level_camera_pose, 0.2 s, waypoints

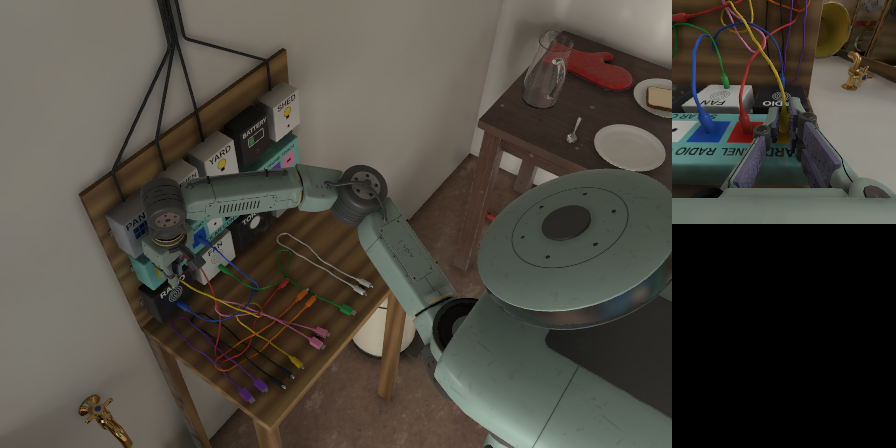R -336 1049 755, -15 98 12, -60 0 -80, 11. Base. Camera 1250, 0 77 64, 100 0 0
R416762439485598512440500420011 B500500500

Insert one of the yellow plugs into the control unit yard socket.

R414762440483598513441500419000
